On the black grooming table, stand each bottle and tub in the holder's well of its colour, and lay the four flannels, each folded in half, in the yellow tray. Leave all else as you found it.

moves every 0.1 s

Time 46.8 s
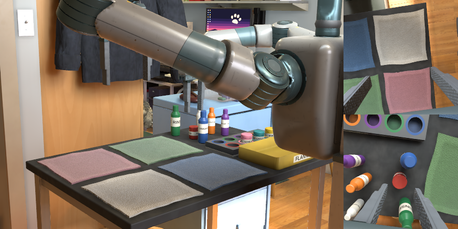C513 R523605706500600500422500438057e608528699 L468555584500600500423500436128e455502501

R501536500
R501536500
R501535500
R501532500
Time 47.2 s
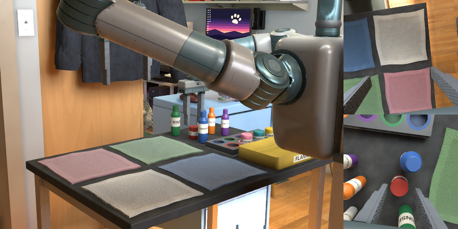C513 R523617706500600500422500438057e607535700 L468555584500600500423500436128e455502501

R501526500
R501517500
hold
hold
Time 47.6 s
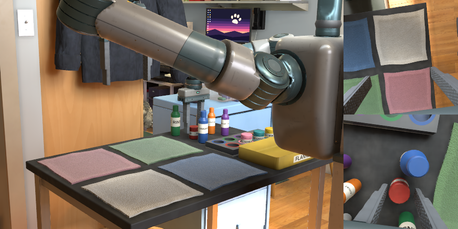C513 R522624707500600500422500438057e606540700 L468555584500600500423500436128e455502501

hold
hold
R502499499500500500495
hold
hold
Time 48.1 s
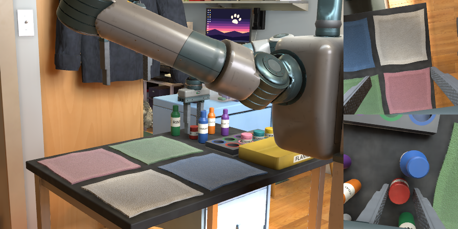C513 R522625707500600500422500438052e606540700 L468555584500600500423500436128e455502501

R501499500500500500495
hold
R501499500500500500495
hold
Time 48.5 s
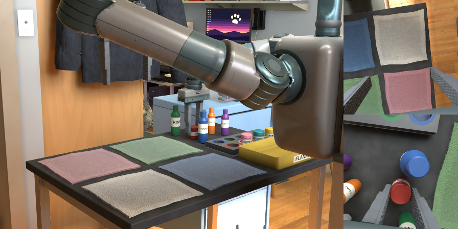C513 R523625707500600500422500438042e606540700 L468555584500600500423500436128e455502501

R501499500500500501495
hold
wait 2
R501499499500500500495
hold
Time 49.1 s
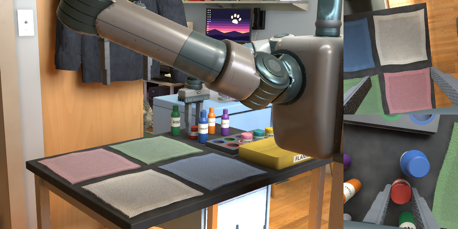C513 R522625707499600500422499438041e607540700 L468555584500600500423500436128e455502501

hold
hold
R502491500
R502482500500501500500
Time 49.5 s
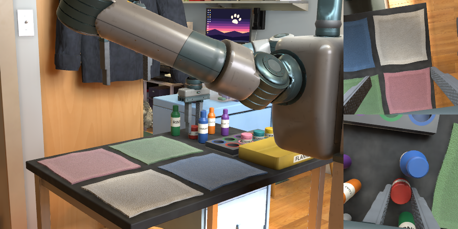C513 R522623707499600500422500438040e607539700 L468555584500600500423500436128e455502501

R502471500
R503465500
R512463501500500499500e509479501
R523466502e519479504
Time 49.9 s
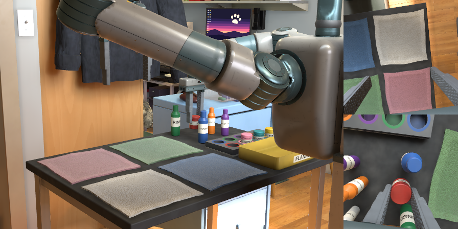C513 R524612707500600500421500438040e608534700 L468555584500600500423500436128e455502501

R538476504e532483508
R548487502
R552495492
R550498480
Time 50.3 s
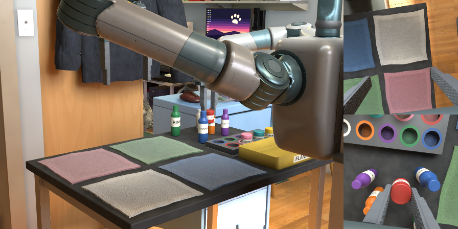C513 R539608706500600501421500438040e622529703 L468555584500600500423500436128e455502501

R542499467
R534499457
R525500450
R520500447e506494500
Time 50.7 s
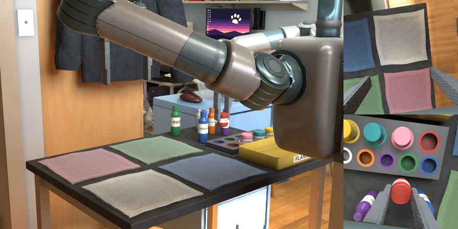C513 R550608692500600501421500438040e633528705 L468555584500600500423500436128e455502501

R515500445
R513499444
R512500443
R511501445
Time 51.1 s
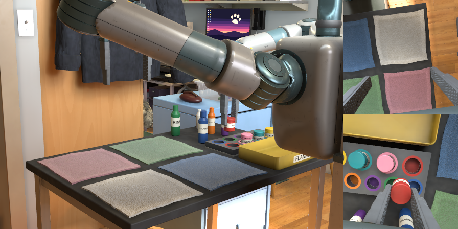C513 R554608673500600501421501438040e632525705 L468555584500600500423500436128e455502501

R509508454
R507516466e486507499
R505520480e490509500
R503520491
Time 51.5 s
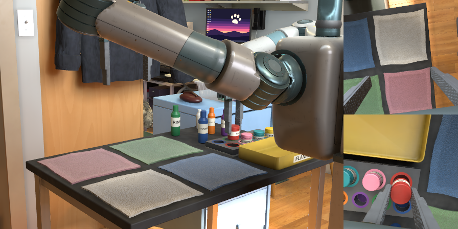C513 R556613662501600500421501438040e628527704 L468555584500600500423500436128e455502502

R502514496
hold
hold
hold
R501499500
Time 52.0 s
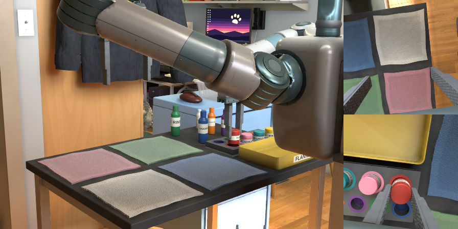C513 R556616662500600500421500438040e627529704 L468555584500600500423500436128e455502501

hold
R501500501
R501501502
R501503502
R501504501
R501505500
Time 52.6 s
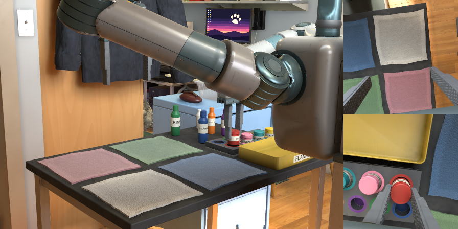C513 R556617663501600500421500438040e627530705 L468555584500600500423500436128e455502501

R501506500
R501506500
R501507500
R501507500
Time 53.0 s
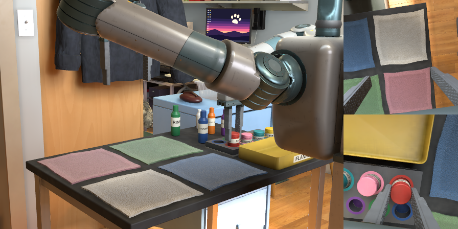C513 R556619663500600500421501438040e627531705 L468555584500600500423500436128e455502501

R501507499
R501506499
R501504499
R501503500
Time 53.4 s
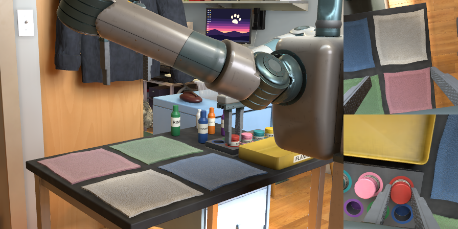C513 R556622663501600500421501438040e627533705 L468555584500600500423500436128e455502501

R501503500
R501503500
R501503500
hold
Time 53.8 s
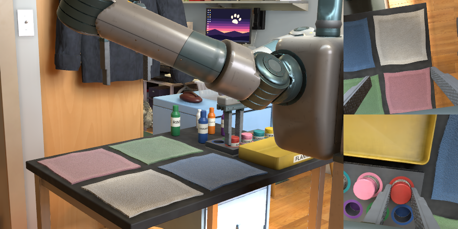C513 R556623663500600500421500438040e626534705 L468555584500600500423500436128e455502501

R501502500
hold
R501499500
hold
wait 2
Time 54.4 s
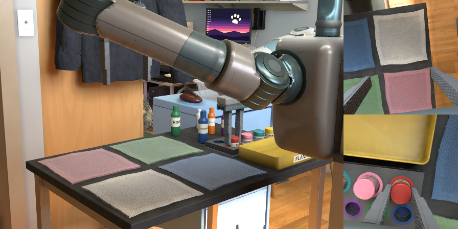C513 R556623663500600500421500438040e627534705 L468555584500600500423500436128e455502502

hold
hold
R501499499500500500513
hold
hold
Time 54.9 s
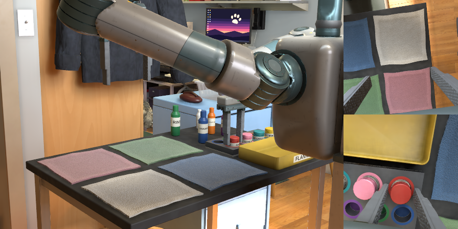C513 R556623663501600500421501438053e626534705 L468555584500600500423500436128e455502501

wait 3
R501492500
R501482500500500501500
R498471503
R495465507500500501503
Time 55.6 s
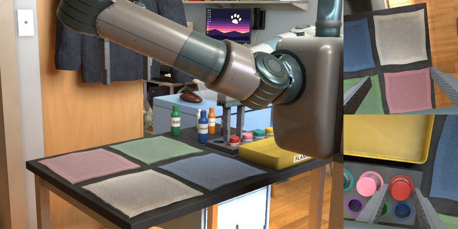C513 R556618663500600500421500438053e627531705 L468555584500600500423500436128e455502501

R484471519
R474481531
R466492541e485499497
R462497545e482501497
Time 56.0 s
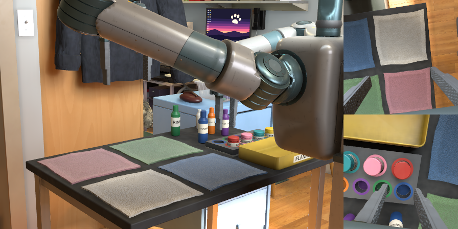C513 R549611672500600500421500438056e626528704 L468555584500600500423500436128e455502501

R461498546
R462500545501500500504
R466505541
R471512534
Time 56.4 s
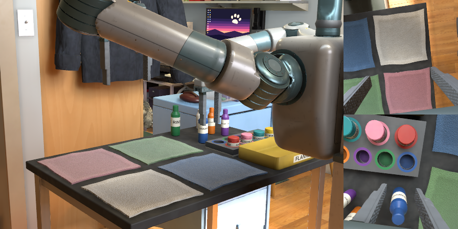C513 R537611685500600499421500438060e618529703 L468555584500600500423500436128e455502501

R482517522
R491519511
R498514504
hold
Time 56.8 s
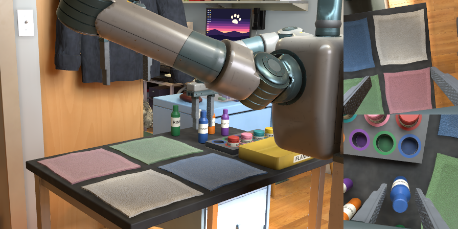C513 R531617693500600500421500438060e614534702 L468555584500600500423500436128e455502501

R501502500500500501500
hold
hold
R501499499500501500495
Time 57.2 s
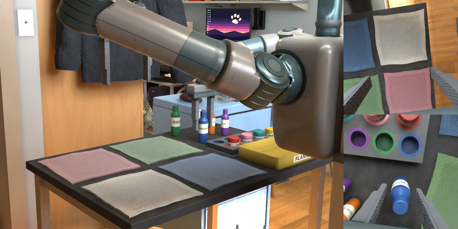C513 R531618693500600500421500438060e614534702 L468555584500600500423500436128e455502501

hold
R502499499500500500495
R502499500
R502499500500500500495
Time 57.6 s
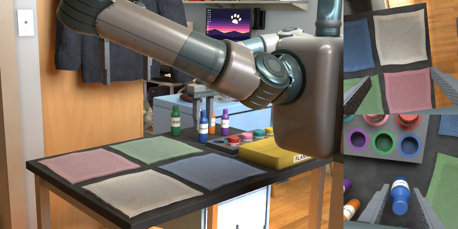C513 R531618693500600500421500438050e614534702 L468555584500600500423500436128e455502501

R501499500
R501499500500500500495
hold
R501499500500500501495
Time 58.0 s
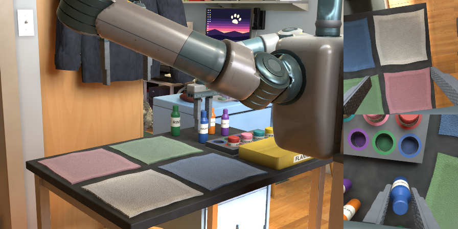C513 R531618693500600500421500439040e614534702 L468555584500600500423500436128e455502501

hold
R501499500500500500495
R501499499500500500500
hold
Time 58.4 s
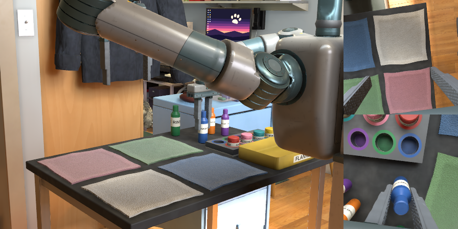C513 R531618693500600500421500439036e614534702 L468555584500600500423500436128e455502501

hold
hold
hold
R501490500
R502480499
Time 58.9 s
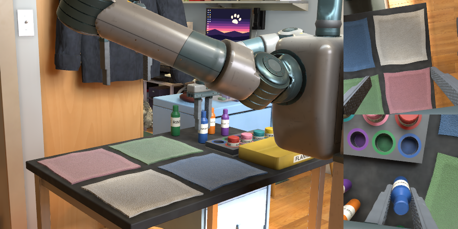C513 R531617693500600500421500439036e614534702 L468555584500600500423500436128e455502501

R505469495e502480498
R510465488500499500500e507478499
R518472475
R527483463
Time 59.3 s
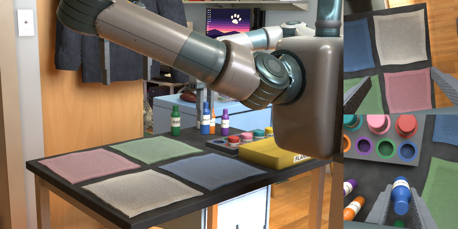C513 R533607689499600500421500438036e617527702 L468555584500600500423500436128e455502501

R532494456
R532500456
R525506466
R516511478
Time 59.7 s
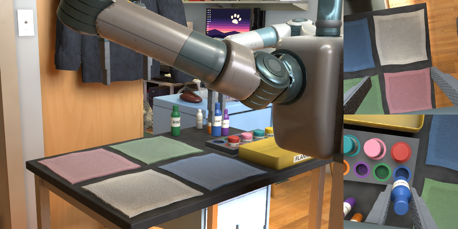C513 R543606675499600501422500438036e622526703 L468555584500600500423500436128e455502501

R508510489
hold
hold
hold
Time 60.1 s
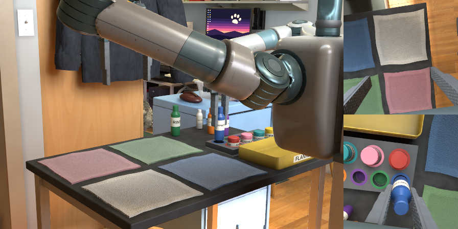C513 R544609672500600500422500438036e623527703 L468555584500600500423500436128e455502501

hold
R501500500
R501501501e498498499
R501503501
R501504500
